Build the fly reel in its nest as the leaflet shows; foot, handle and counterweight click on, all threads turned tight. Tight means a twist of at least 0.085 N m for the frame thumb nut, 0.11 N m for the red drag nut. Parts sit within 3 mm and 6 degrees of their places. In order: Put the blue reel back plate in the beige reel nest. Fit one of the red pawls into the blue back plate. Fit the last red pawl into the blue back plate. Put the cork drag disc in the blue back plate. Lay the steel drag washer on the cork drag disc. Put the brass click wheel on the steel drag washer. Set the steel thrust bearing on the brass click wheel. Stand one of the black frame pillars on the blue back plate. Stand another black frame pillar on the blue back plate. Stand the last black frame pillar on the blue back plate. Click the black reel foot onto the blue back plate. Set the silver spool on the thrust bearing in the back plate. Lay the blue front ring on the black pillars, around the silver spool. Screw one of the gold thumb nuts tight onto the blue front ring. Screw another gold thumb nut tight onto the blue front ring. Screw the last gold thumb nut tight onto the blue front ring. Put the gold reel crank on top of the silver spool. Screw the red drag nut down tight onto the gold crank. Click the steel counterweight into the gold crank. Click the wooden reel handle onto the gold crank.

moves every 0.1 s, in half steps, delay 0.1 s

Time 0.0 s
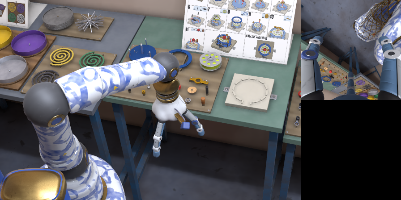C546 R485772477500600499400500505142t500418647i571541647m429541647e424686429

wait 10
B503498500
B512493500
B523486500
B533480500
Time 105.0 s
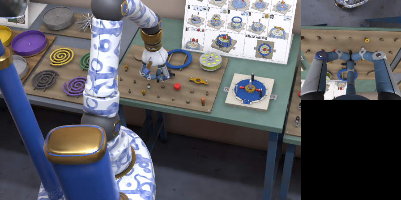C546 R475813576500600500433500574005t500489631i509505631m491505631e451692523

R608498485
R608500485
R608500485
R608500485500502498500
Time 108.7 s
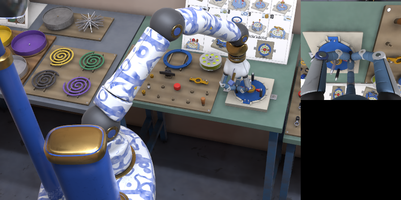C546 R542826568500600500434500575005t500489631i509505631m491505632e488716528

hold
Rt500502499i498498498m502498499
Rt500501500i499500500m501500500
Rt500499500i501501500m499501500
Rt500498500i502501500m499501500
Rt500498500i502501500m498501500
Rt500497500i503501500m498501500
Rm498502499
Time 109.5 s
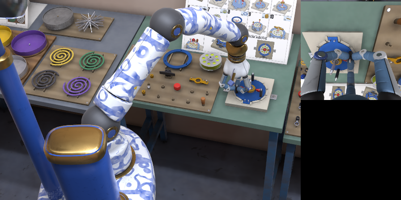C546 R542826568500600500434500575009t500486632i510506631m489506632e488716528

Ri502501500m498502500
R500498500i502501500
R500490500i502501501m498501501
R500478500500502500500t500497501i504503501m496502501
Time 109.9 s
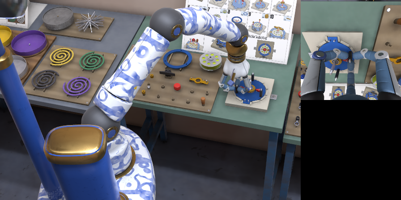C546 R542826568500600500434500575014t500484632i513507632m487508632e488716528

R498462500t500492501i507505501m492504501
R492454503500504500500m493504500
R479460510500510502500i505503500
R464472519500518502500
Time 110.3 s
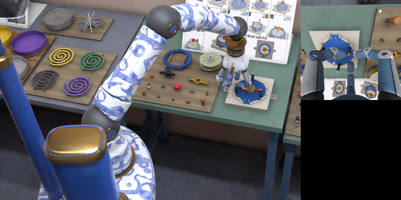C546 R541819568500600500436500577027t500478633i518511633m481511633e486712526

R448486526500526500500
R433498532500532500500
R425504538500536502500
R422508540500536502500
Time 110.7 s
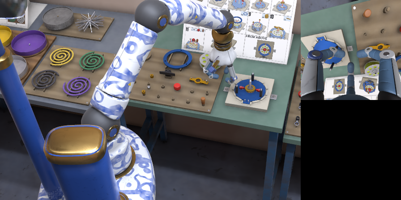C546 R531816573500600500450500587032t500476633i521512632m479512632e478708528

R422508540500536500500
R420508539500538500500
R421510537500538502500
R420512539500538502500
